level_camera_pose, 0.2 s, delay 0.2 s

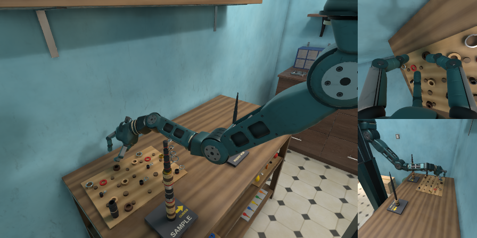R -283 526 657, -55 83 2, 81 54 -23, 44, tips 0 -30 153, 26 15 153, -26 15 153. Base. Camera 625, -2 49 87, 100 3 0
R429632414445583502581554477044t500500500i500500500m500500500 B500500500

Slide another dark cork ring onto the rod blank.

R429640414445583502581554477044
